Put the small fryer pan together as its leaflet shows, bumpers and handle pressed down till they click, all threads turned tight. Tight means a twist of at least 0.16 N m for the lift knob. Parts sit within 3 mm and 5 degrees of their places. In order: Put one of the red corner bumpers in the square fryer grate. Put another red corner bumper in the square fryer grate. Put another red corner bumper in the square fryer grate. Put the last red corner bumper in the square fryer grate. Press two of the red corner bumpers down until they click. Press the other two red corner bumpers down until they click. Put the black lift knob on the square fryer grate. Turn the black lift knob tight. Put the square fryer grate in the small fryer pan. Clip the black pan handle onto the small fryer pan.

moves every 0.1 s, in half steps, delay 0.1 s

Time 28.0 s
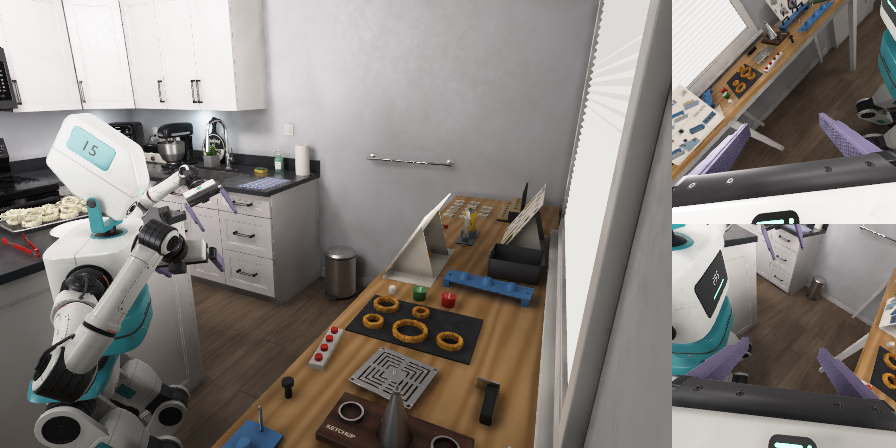C517 R407609501498564577599493509128e374620410 L390615624557559442418537456128e288615671

hold
R500496500 L500496500
R500486500e500486500 L500486500e500486500
R500474500e497470499 L500472500e499470498
R500460500e501462502 L500460500e500462500
R500452500e510462505 L500452500e505460501
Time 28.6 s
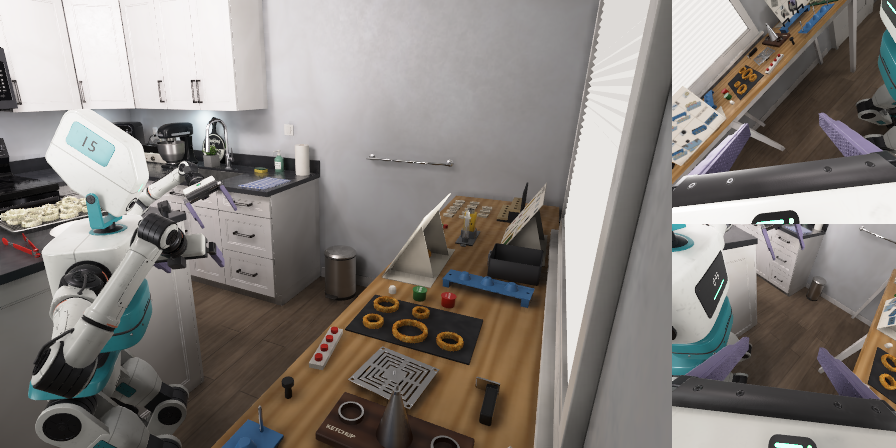C517 R407605501498564577599493509128e374617410 L390610624557559442418537456128e288612671

R500452500e509460504 L500452500e505460501
R500458500e504462502 L500458500e503462501
R500462500e500464500 L500464500e500464500
R500462500e500464500 L500464500e500464500
R500464500e500464500 L500464500e500464500
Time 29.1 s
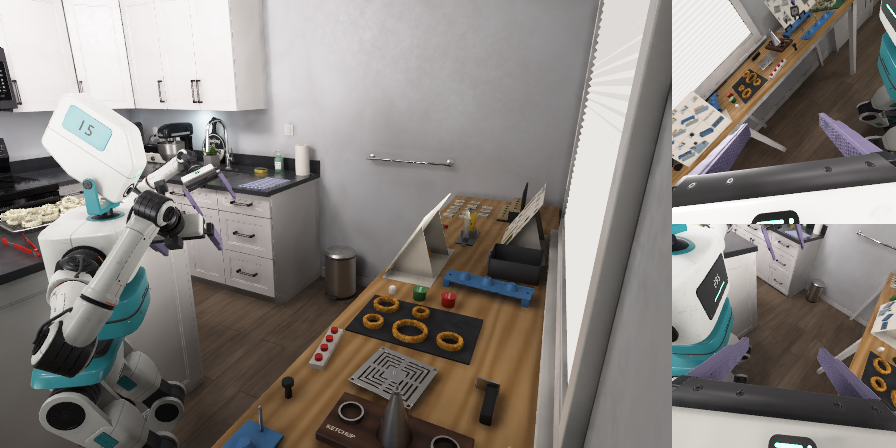C517 R407593501498564577599493509128e376607411 L390599624557559442418537457128e290601671

R500466500e497464499 L500466500e497462499
R500462500e500460500 L500462500e500460500
R500460500e497458499 L500460500e500460500
R500460500e500458500 L500458500e500458500
R500458500e500458500 L500458500e500458500
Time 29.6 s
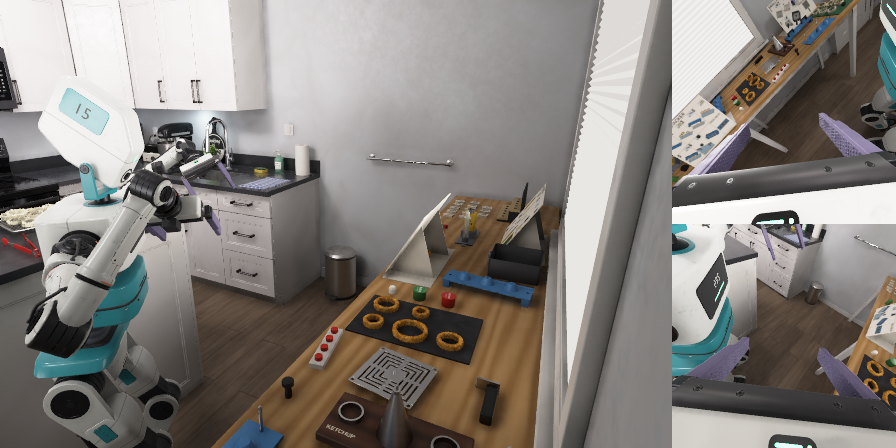C517 R407582501498564577599493509128e376596411 L390588624557559442418537457128e290591671

R500460500e499458498 L500460500e497458499
R500468500e490458495 L500468500e495460499
R500482500e484466493 L500482500e492468498
R500494500
hold
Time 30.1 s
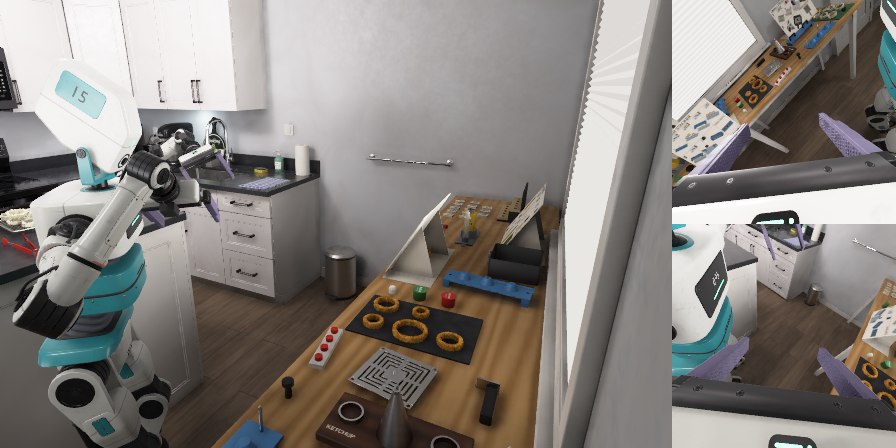C517 R407574501497564577599493509128e374585410 L390580624557559442418537456128e288580671

hold
hold
hold
B502500499
B508500493
B518500485
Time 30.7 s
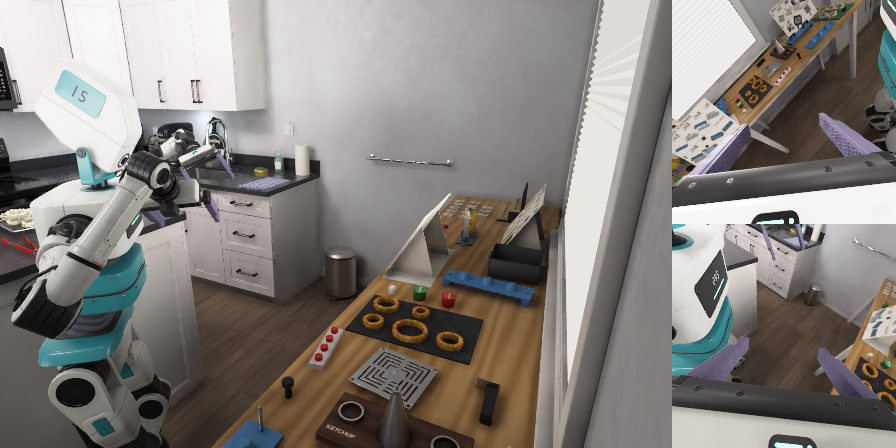C517 R407574501498564577599493509128e374585410 L390580624557559442418537457128e289580671

B529499476
B539499468
B548498461
R502500499 L503500498 B555498455
B560497451
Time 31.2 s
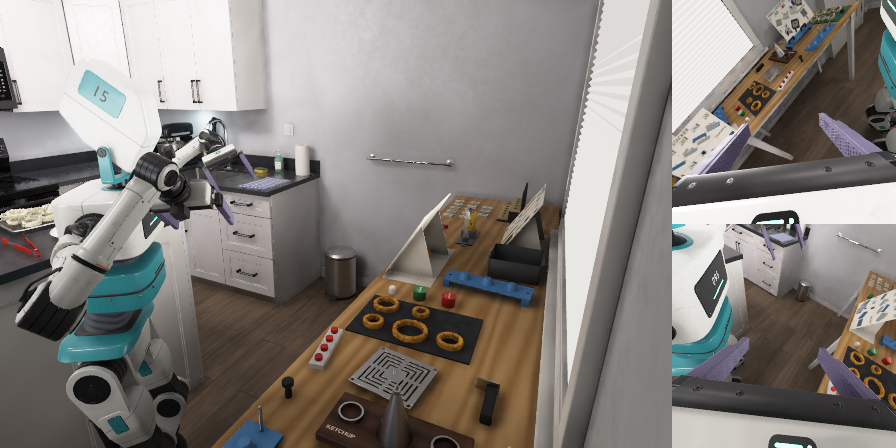C517 R420574495506564577600493499128e378585408 L415580619551559437414537465128e319580676

B564497447
L502500499 B566497445
B566497445
B565497447
B562497450
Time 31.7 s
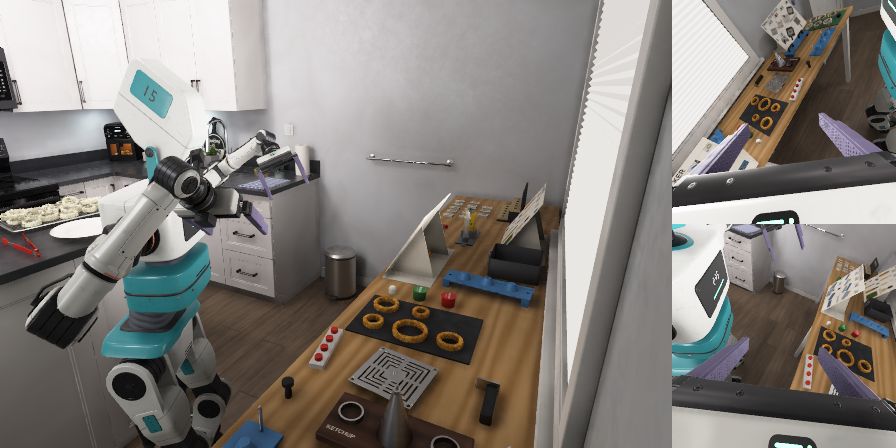C517 R444574479521564574598493479128e385585402 L465580602537559428409537483128e382580677

B557497453
B550498458
B541499465
L497498502 B532499473
B522499482
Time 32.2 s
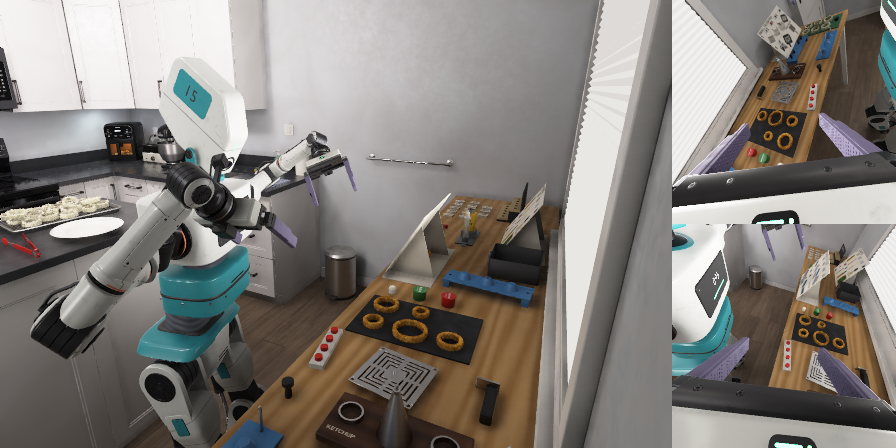C517 R462574462533564570593493463128e391585396 L503580579524559423407536499128e434580668

L497498502 B512500490
hold
R498498504
hold
L500500500
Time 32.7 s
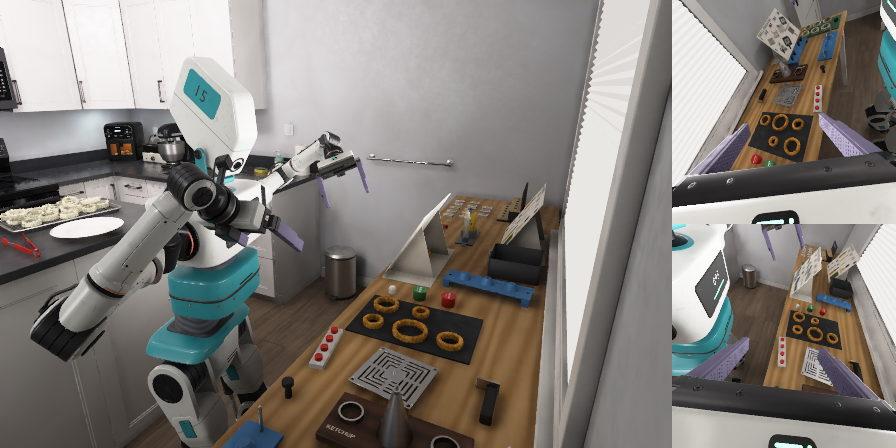C517 R465574458535564569591493460128e392585395 L510580574522559422407537502128e444580664

hold
hold
hold
R508508502500502504460
R522516505498506508460
R539528511494512517460
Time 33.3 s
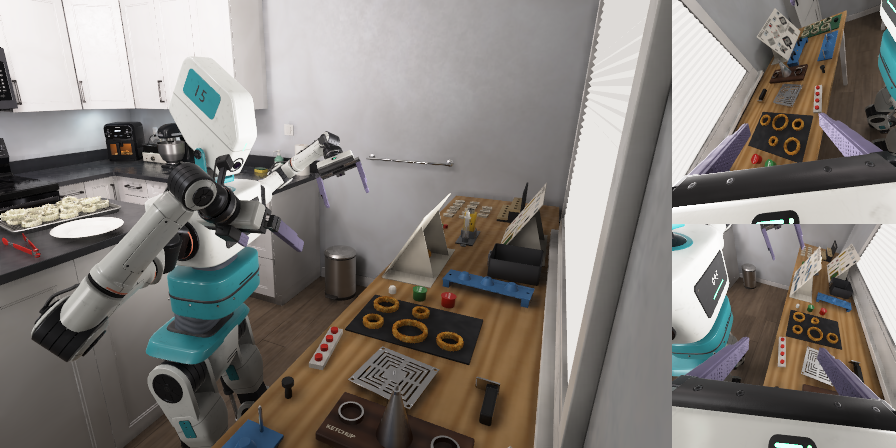C517 R466575459535564568591494459128e393585395 L510580574522559422407537502128e444580665

R554540516493518523500
R563546520493520527460
R563548520493522527460
R562550521490524527463
R557552524489524525500
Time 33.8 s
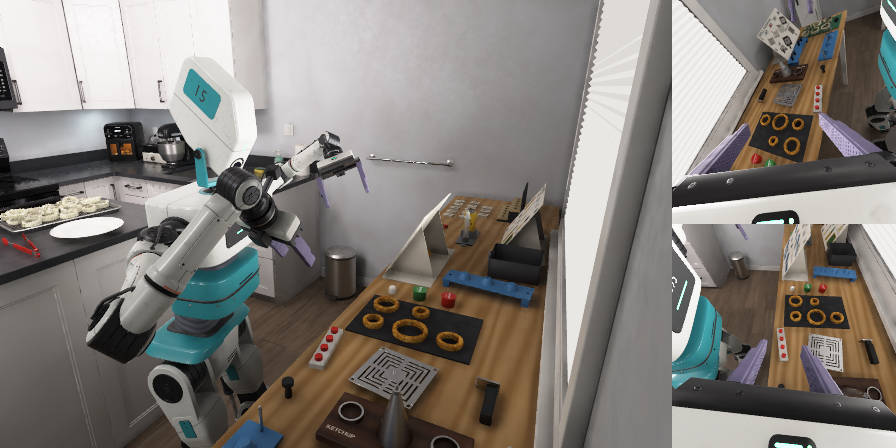C517 R480585463529575559583511445053e414588397 L510580574522559422407537502128e444580665

R550554528487526522500
R544558534485528518500
R538560540484528516500
R533562543485528514500
R524566548484528508500
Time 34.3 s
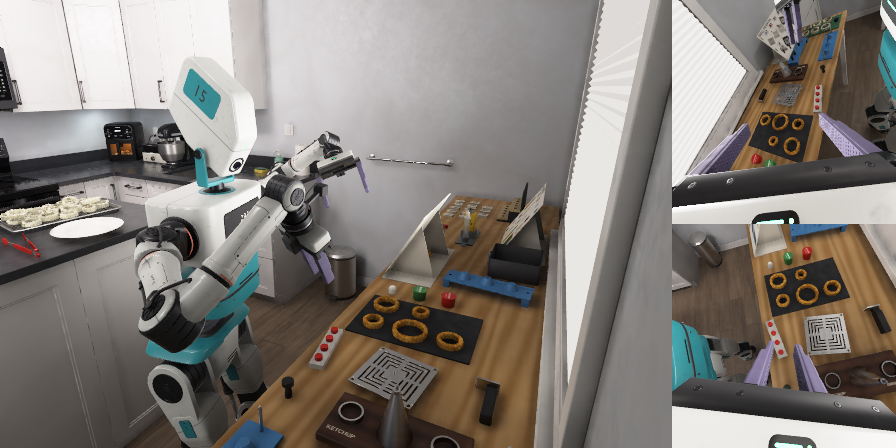C517 R493601472525587542564518425036e432587403 L510580574522559422407537502128e444580664

R519570554483530503500
R509572562484530496500
R501572567486530492500
R488568570491526489500
R477562570495522484500
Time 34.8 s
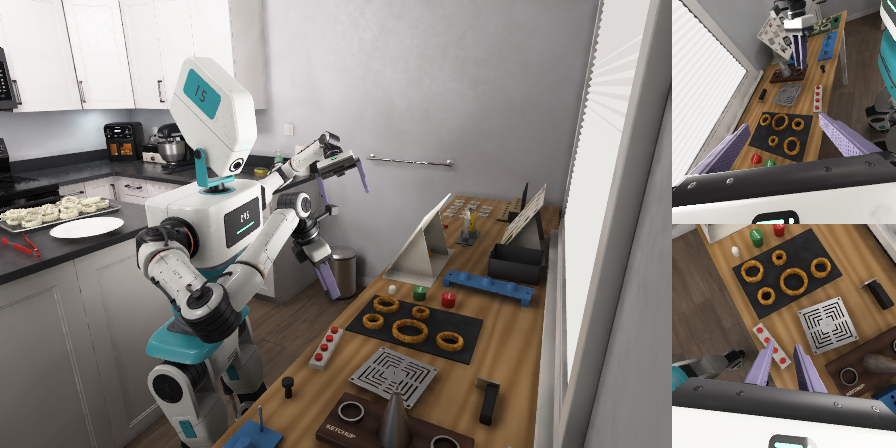C517 R497620488532592521540506409036e446589412 L510580574522559422407537502128e444580665

R463558571499518482500
R456556571501516483500
R462554565502514485500
R472552554503510486500
R486542534502506492500
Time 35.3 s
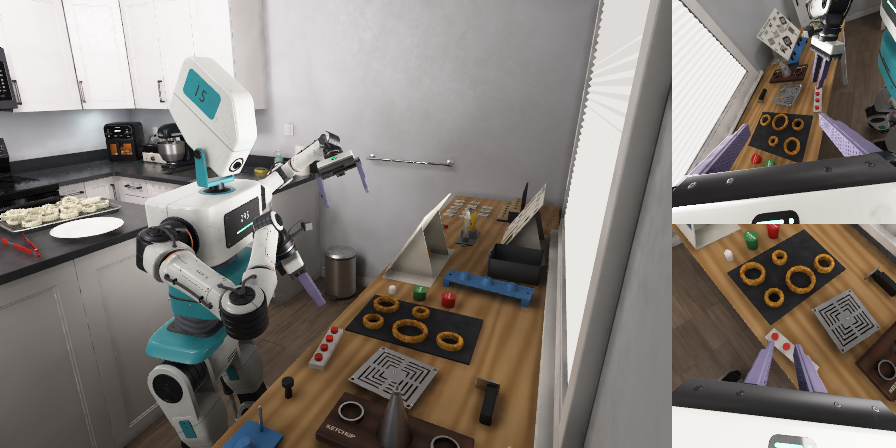C517 R488636506549586512524500403036e457597426 L510580574522559422407537502128e444580665

R496528516
R501514506502500499500
hold
R500500500500500500500
hold
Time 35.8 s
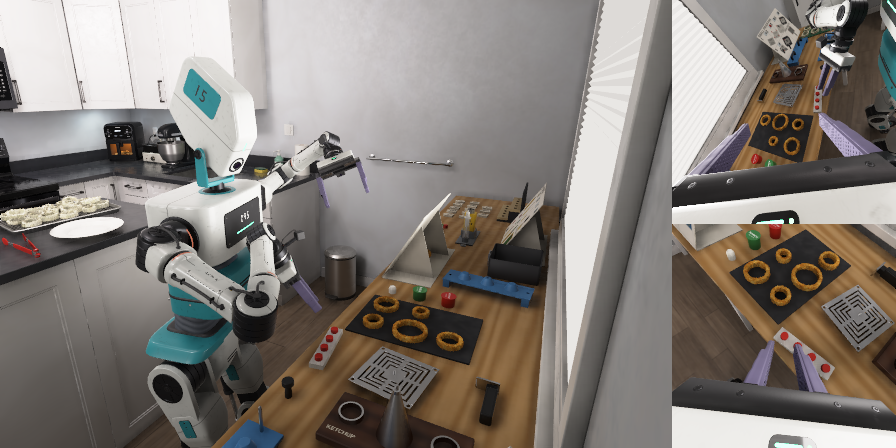C517 R487643512553584512522500402036e459602430 L510580574522559422407537502128e444580664

hold
R506506499
R514514501
R525528503
R534538505
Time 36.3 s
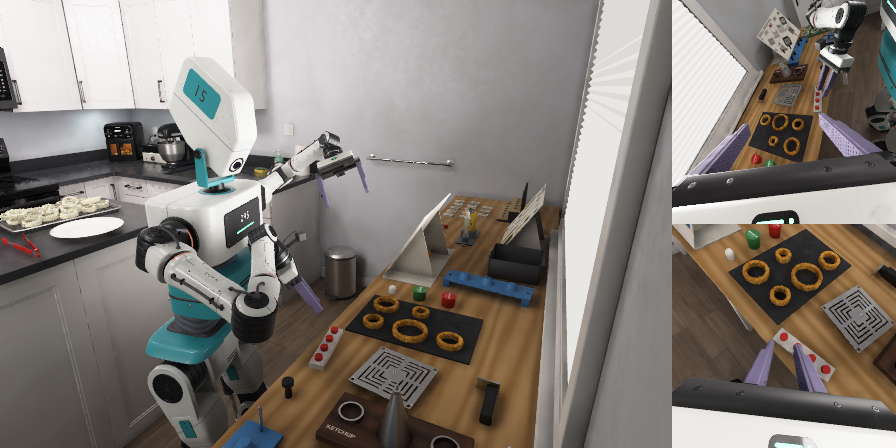C517 R488645512553584512522500402036e459602430 L510580574522559422407537502128e444580665

R536542506
R535540504
R526532505
R517520501
R508508502
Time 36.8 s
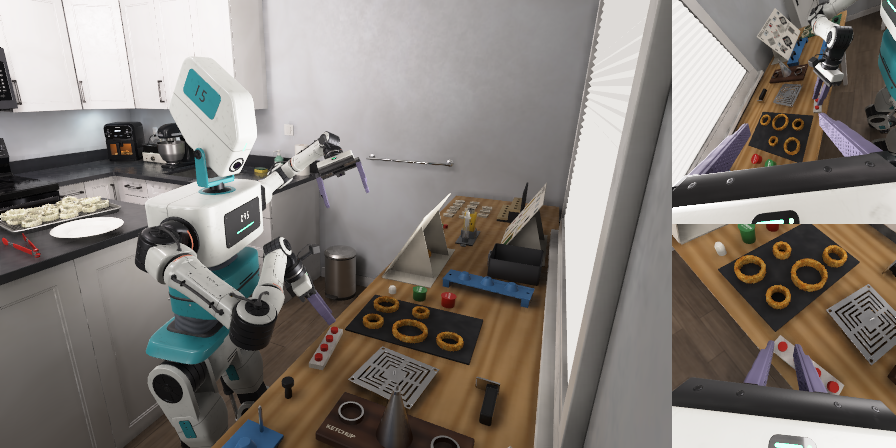C517 R497655513552584511521500402036e458607431 L510580574522559422407537502128e444580665

hold
hold
hold
hold
R504510500499502498500
R508522502
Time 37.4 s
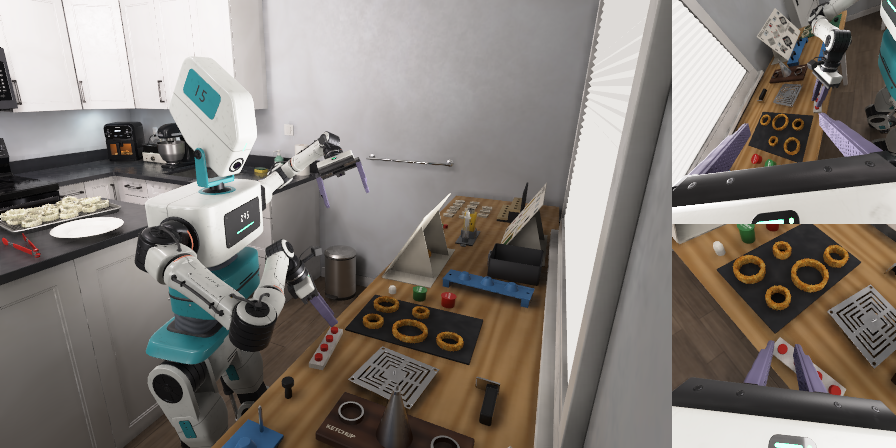C517 R498656513553584512521500402036e458607431 L510580574522559422407537502128e444580665

R512532504
R514534503e498508501
R511528503
R507518500
R503510501
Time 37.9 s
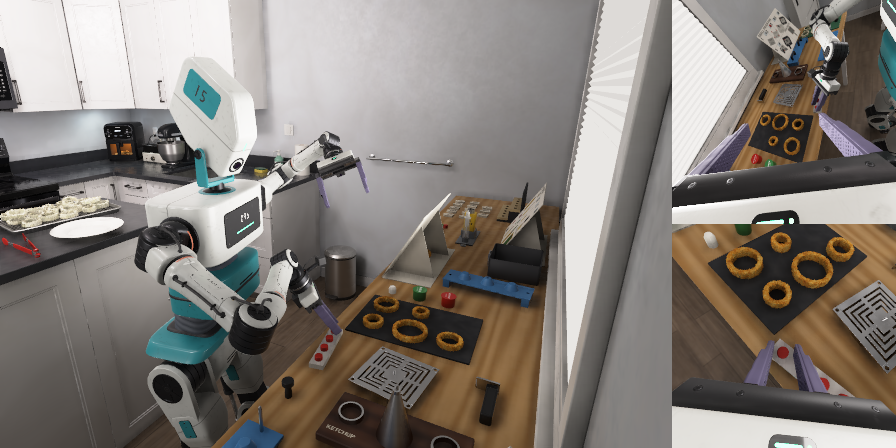C517 R501664514553584511521499402036e457610432 L510580574522559422407537502128e444580664

hold
hold
R500500500500500500464
hold
hold
hold
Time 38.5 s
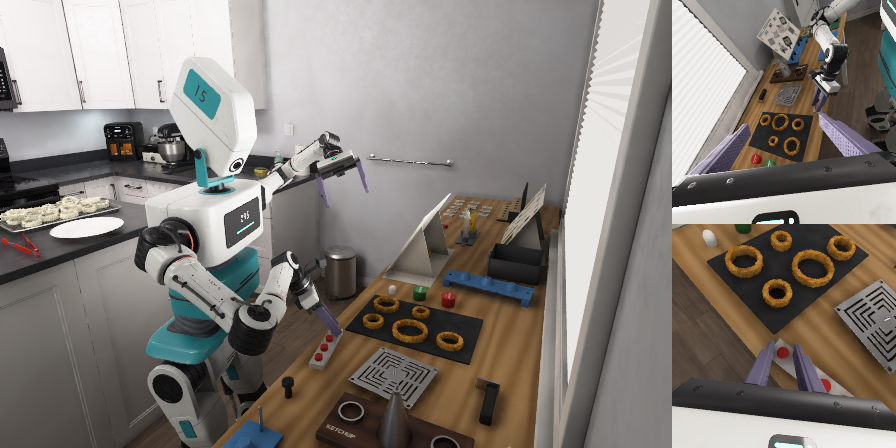C517 R501665514553584511521500402024e457611432 L510580574522559422407537502128e444580665

hold
hold
R500498500
R500490500
R502480499
R502464492
